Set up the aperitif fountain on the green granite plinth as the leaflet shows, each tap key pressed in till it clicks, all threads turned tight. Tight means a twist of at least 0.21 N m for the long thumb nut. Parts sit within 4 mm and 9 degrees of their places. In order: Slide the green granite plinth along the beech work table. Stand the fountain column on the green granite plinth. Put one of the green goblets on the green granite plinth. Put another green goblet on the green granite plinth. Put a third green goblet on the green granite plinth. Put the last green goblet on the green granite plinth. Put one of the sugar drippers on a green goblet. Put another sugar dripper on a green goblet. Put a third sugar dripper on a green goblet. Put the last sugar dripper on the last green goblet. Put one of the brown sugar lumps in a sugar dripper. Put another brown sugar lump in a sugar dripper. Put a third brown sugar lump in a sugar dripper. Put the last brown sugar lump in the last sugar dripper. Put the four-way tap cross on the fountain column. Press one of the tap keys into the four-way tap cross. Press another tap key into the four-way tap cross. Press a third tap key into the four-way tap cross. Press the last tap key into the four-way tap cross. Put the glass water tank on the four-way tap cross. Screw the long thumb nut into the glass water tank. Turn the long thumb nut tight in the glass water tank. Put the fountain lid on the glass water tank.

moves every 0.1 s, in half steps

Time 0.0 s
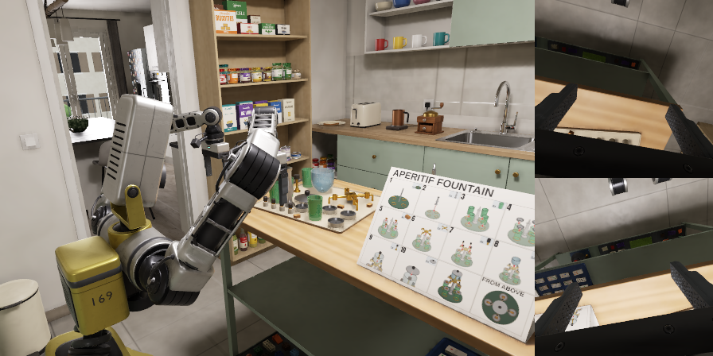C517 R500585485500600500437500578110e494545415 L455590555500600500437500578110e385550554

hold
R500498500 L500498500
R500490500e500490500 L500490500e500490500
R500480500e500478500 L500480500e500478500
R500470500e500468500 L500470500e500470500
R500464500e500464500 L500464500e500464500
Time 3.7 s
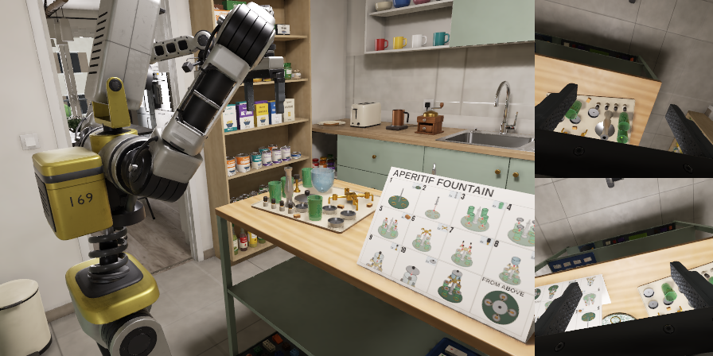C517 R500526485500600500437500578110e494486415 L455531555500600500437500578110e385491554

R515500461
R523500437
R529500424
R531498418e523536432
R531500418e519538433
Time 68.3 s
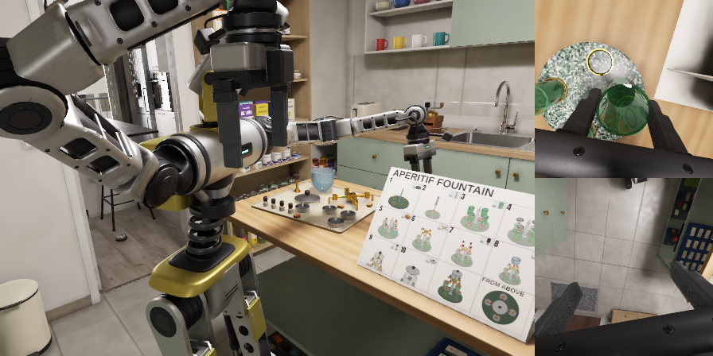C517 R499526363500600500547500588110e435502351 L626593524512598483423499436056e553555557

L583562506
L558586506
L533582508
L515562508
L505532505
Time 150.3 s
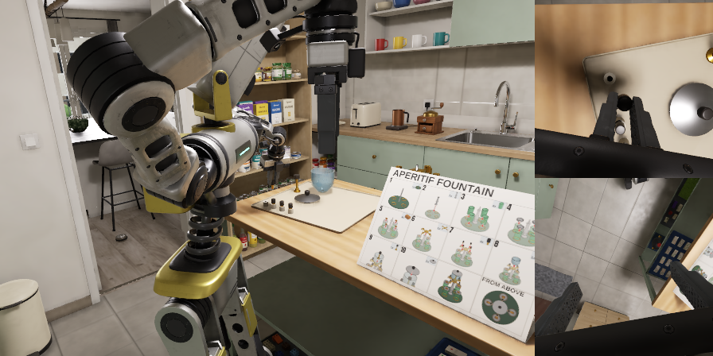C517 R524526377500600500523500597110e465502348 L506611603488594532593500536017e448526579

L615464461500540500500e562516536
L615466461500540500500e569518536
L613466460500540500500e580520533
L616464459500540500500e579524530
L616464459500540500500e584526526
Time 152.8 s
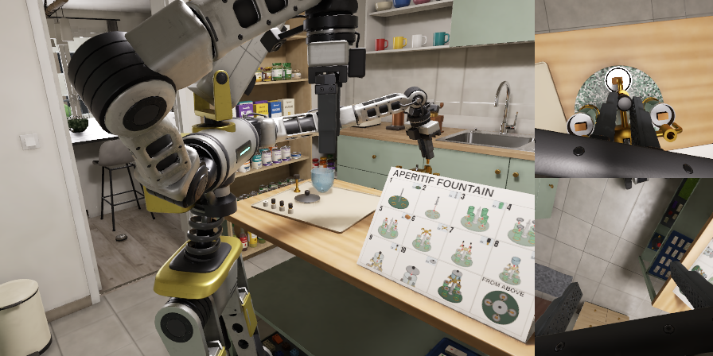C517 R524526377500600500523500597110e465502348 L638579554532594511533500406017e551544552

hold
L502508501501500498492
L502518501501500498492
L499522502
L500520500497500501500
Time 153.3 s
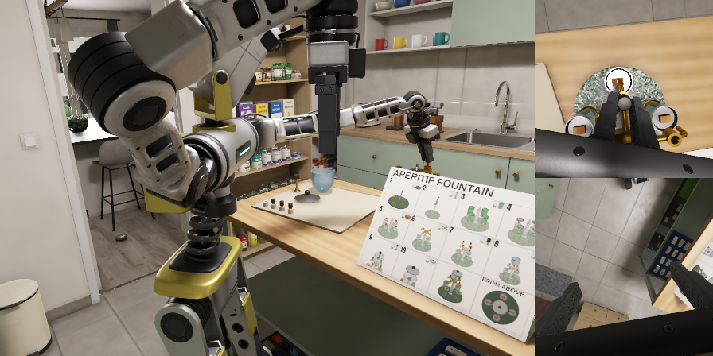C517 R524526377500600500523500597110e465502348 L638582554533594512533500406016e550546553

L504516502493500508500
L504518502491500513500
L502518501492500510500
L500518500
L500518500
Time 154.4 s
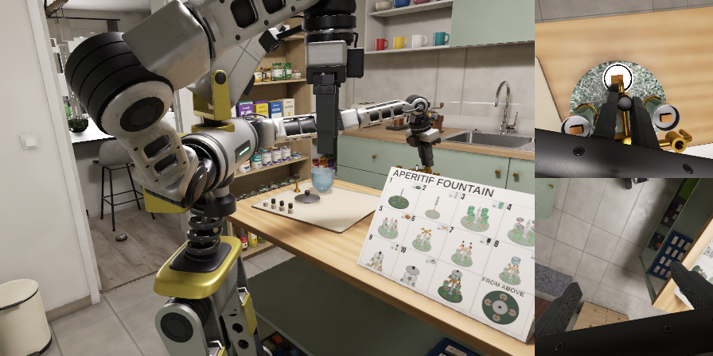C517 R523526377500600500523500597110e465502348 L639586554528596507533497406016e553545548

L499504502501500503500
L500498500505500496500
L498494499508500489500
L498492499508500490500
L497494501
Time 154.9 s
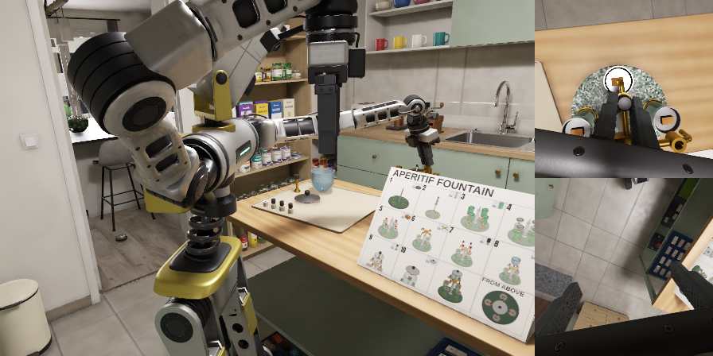C517 R524526377500600500523500597110e465502348 L638585554533594511533500406016e550547553

L500496500
hold
L500500500
L500502500
L500502500
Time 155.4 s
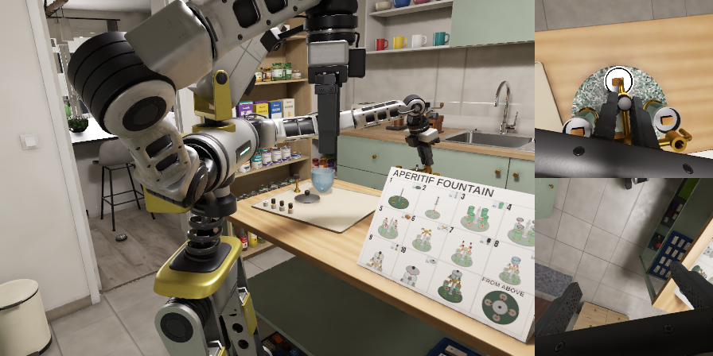C517 R524526377500600500523500597110e465502348 L638585554533594511533500406016e550547554

hold
hold
L500502500500500500512
hold
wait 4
L500468500
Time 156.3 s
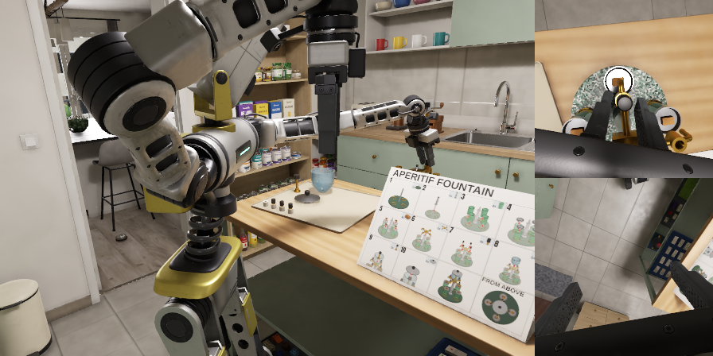C517 R524526377500600500523500597110e465502348 L638585554533594511533500406028e550547554

L494440503
L467446509499502502500
L435476519499506506500
L408510530498508508500
L390536533498508508500
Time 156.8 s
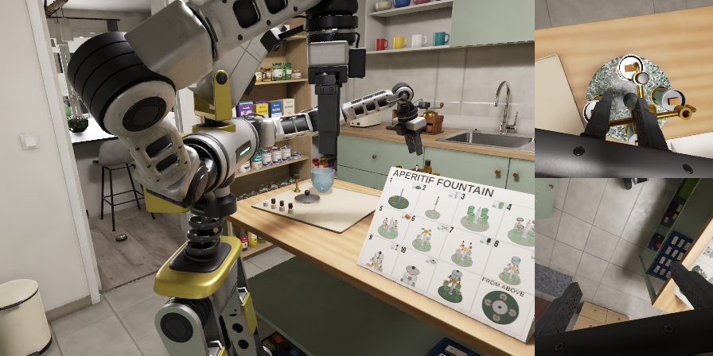C517 R524526377500600500523500597110e465502348 L629576557531595510530500405028e542546566

L383546534497508510500
L381546533496510511500
L383546534496510511500
L383546534496510511500
L381546533497510510500
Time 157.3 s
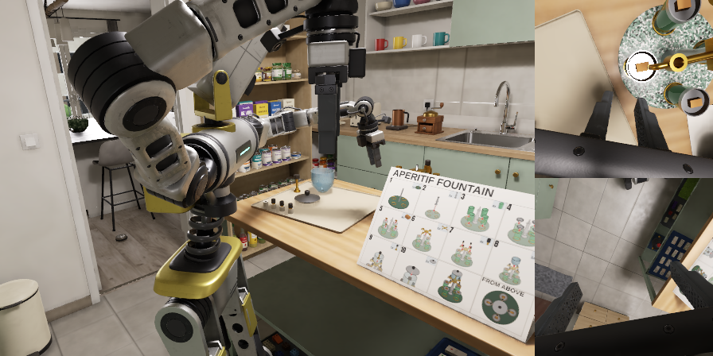C517 R524526377500600500523500597110e465502348 L594589567523597505521500402028e514547586

L381546533497510510500
L381546533498508512500
L383546534498508512500e397460512
L383544534497510510500e401464502
L383544534497510510504e403462494
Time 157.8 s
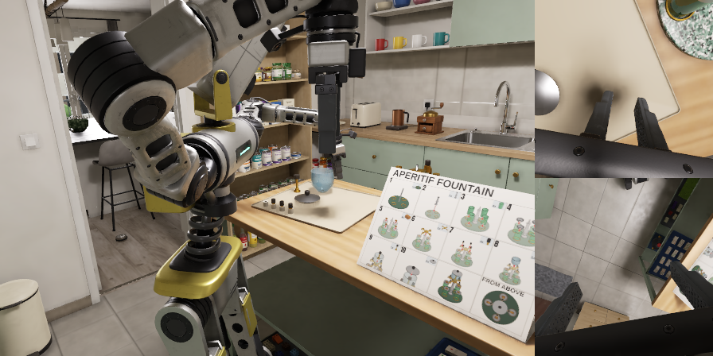C517 R524526377500600500523500597110e465502348 L562601577515599502512500401028e484536591

L383544534499508511500e411466488
L385544535499508511500e418470483
L385542535499510511500e423472478
L385542535500510509500e428474474
L385544535500510509500e436478472
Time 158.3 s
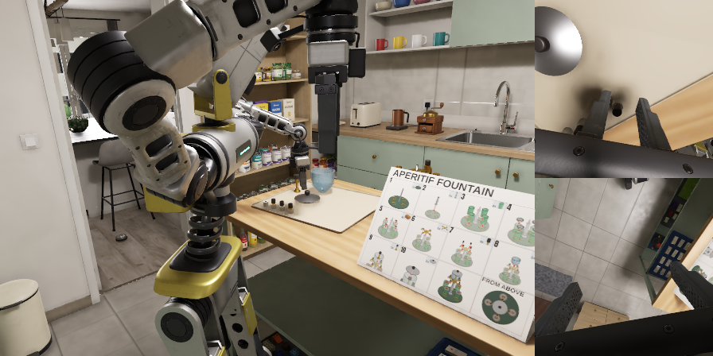C517 R524526377500600500523500597110e465502348 L530613586506600500504500400032e461527586

L390544533501508510500e448482474
L420544525501506507500e469494485
L454542513500504504500e490502497
L480526507
hold
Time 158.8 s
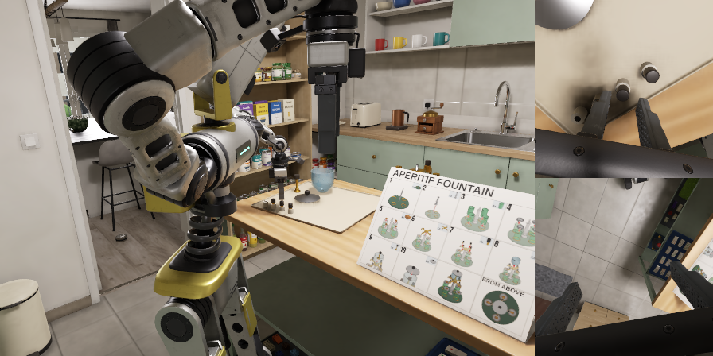C517 R524526377500600500523500597110e465502348 L511624592501600500498500400032e454526582

hold
L500500500
L500504500
L500520500
L502536501
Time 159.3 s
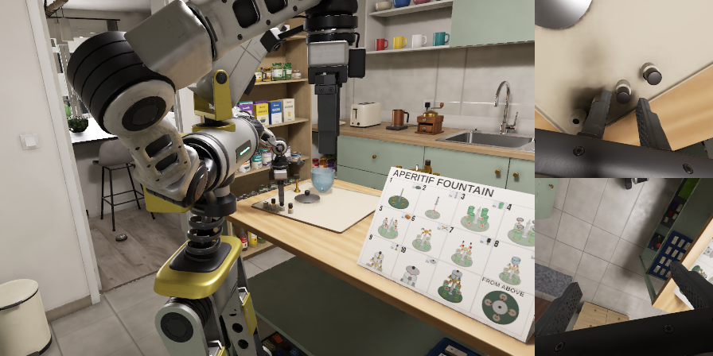C517 R524526377500600500523500597110e465502348 L511627592500600500499500400032e455526583

L502534501
L502524501
L500512500
hold
hold
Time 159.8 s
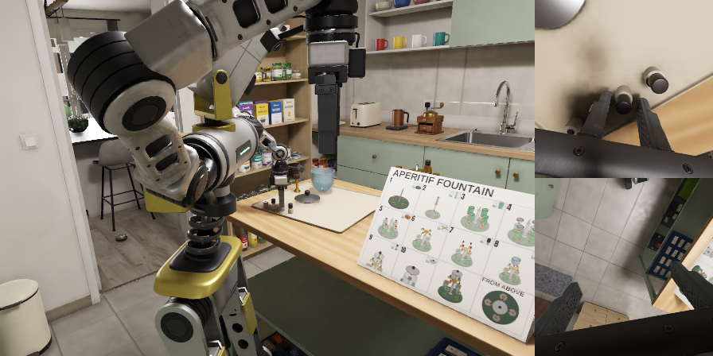C517 R524526377500600500523500597110e465502348 L511631592500600500499500400032e458528585

L500500500500500500482
hold
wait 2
L500498500500500500496
hold
L500500500
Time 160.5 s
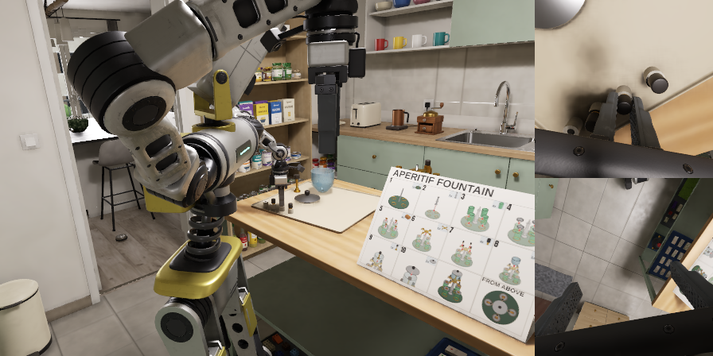C517 R524526377500600500523500597110e465502348 L512631592500600500499500400017e458528585

hold
hold
L500488500
L500474500
L500468500e482492490
L503464499e481492489
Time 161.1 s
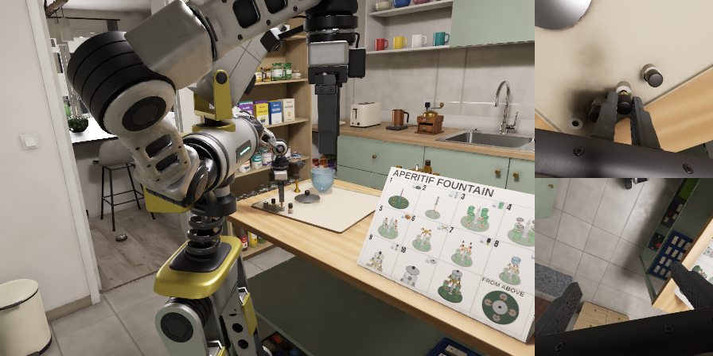C517 R524526377500600500523500597110e465502348 L512627592500600500499500400017e456527583

L514442496e482486488
L532424488500502500500
L565430477500504500500
L595446468499504502500
L609458464499504502500e579522534
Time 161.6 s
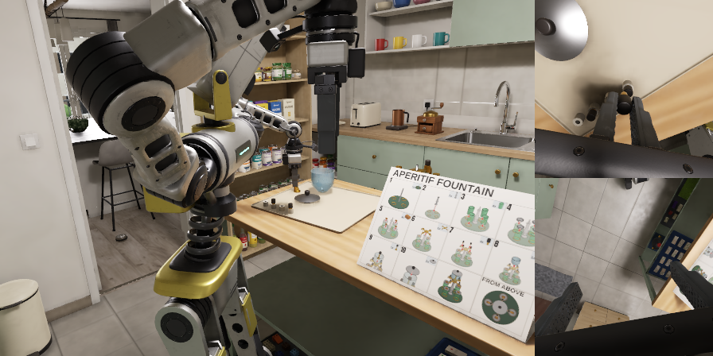C517 R524526377500600500523500597110e465502348 L528609586500600500496500400017e460524584

L612460463500506500500e583530532
L610458462501506498500e586532527
L610458462500506500500e593538521
L612458463500506500500e604544514
L612460463e605548505
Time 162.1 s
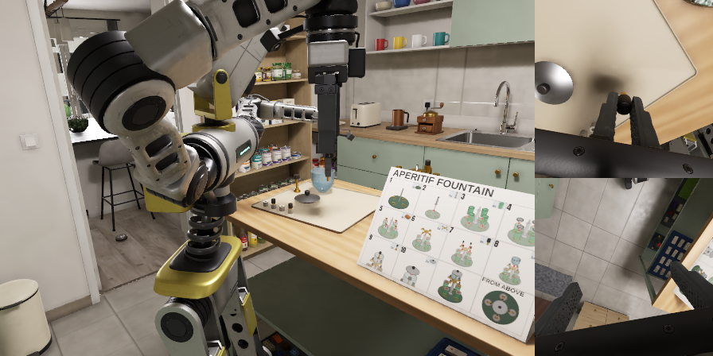C517 R524526377500600500523500597110e465502348 L559597576500600500491500400017e486534591

L610458462501504498500e609554493
L610458462501506498500e615556481
L610458462501506498500
L610460462500506500500
L609460464500506500500
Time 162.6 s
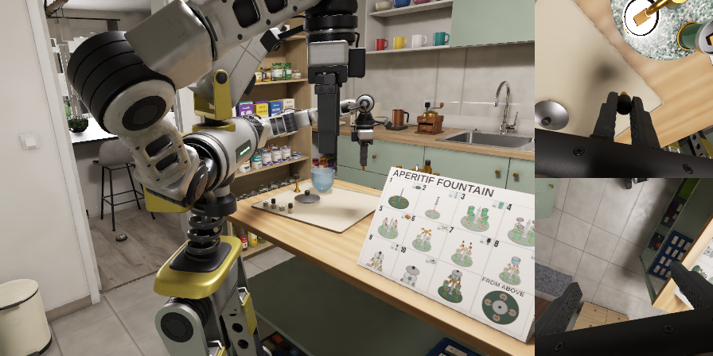C517 R524526377500600500523500597110e465502348 L589585566499600499486499401017e518549584

L609458464501506498500
L608458466502506496500
L600464468503506499500
L573488476503504499500
L543510487
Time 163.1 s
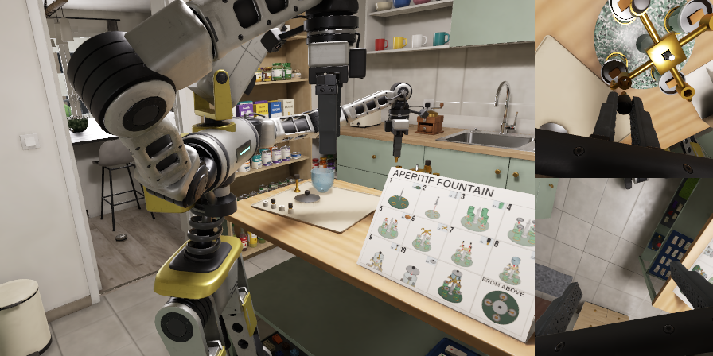C517 R524526376500600500523500597110e465502348 L613578557499600499481499402017e545547562

L519512499
hold
hold
hold
L500510500500500500490
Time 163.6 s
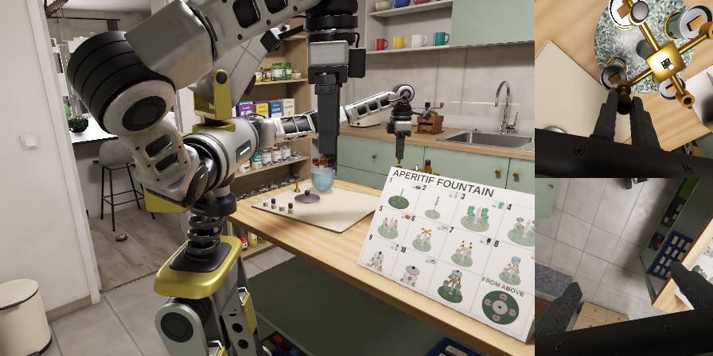C517 R524526377500600500523500597110e465502348 L614579557500600500481500402017e546547560

L499518502
L501520503
L502518501499500497500
L499518502492500493500
L496516503487500491500
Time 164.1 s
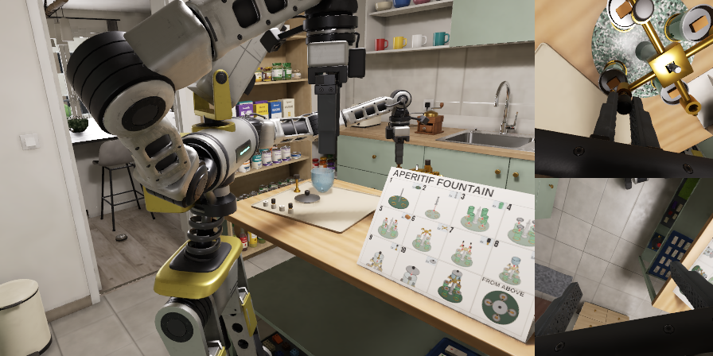C517 R524526377500600500523500597110e465502348 L614584558503600498481498402016e544549562

L499518502489500494500
L500518500496500498500
L500516500
L502520501
L502522501
